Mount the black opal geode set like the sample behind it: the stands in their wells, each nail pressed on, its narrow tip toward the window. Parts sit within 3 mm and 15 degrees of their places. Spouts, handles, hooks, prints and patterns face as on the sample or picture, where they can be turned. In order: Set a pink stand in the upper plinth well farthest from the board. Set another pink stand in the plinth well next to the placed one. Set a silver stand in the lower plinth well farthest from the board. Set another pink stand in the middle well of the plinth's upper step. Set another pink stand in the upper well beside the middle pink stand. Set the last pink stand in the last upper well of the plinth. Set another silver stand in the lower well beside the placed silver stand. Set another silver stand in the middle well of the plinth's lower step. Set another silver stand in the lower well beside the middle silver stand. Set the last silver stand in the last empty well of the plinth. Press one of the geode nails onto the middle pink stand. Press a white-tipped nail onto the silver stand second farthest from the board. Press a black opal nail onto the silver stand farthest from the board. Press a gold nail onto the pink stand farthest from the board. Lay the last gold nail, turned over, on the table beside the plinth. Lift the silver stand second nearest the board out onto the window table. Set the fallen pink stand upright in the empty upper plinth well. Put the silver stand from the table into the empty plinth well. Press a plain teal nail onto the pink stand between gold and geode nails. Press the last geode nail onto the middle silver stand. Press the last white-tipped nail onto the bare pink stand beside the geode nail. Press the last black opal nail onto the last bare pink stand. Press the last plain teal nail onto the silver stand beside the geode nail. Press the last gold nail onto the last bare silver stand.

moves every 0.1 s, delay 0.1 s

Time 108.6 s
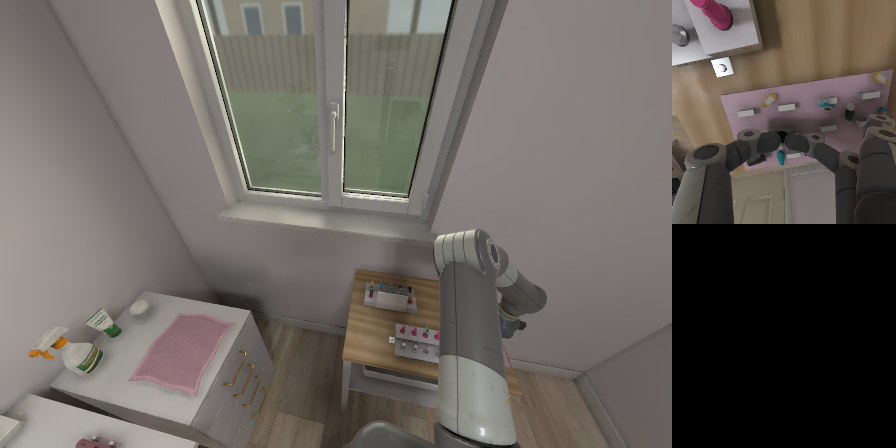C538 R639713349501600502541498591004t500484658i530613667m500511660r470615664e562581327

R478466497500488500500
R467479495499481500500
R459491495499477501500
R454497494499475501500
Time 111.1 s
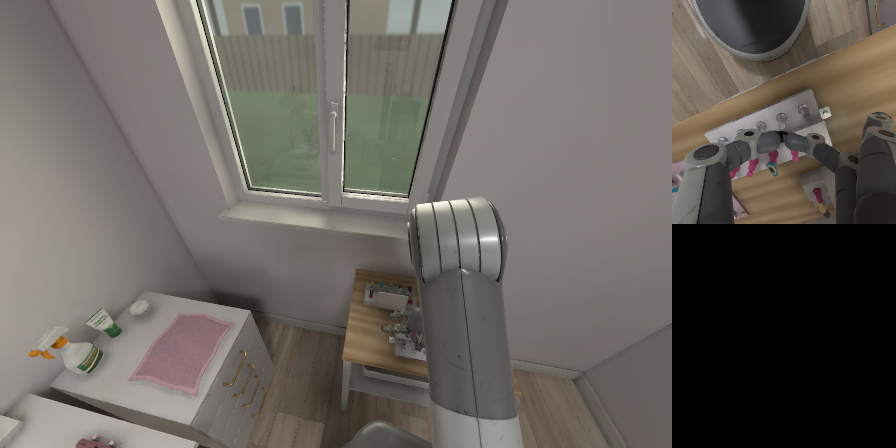C538 R570704340499600501420498560004t500484658i530613667m500511660r470614665e536550302

hold
R500509499500501500500m500495497
R499518499500502500500i500506495r500501499
R500518500
R500514500
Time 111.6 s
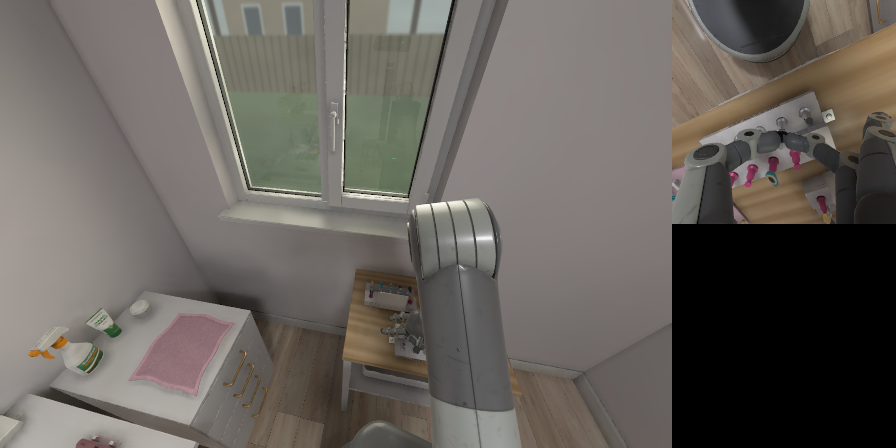C538 R570710340499600501421499562004t500484658i530613666m500511660r470614665e538553306

R500512499i500506495r500501499
R500512500
R500514500
R499516500
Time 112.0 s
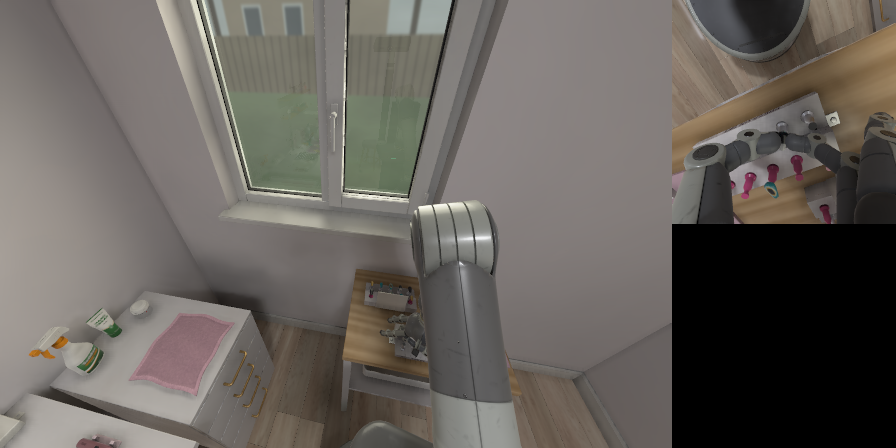C538 R570713340499600501421498562005t500484655i530615666m500512657r470615664e540555309

R499515500
R499513500
R499505500499499501500
R499497500499496500500
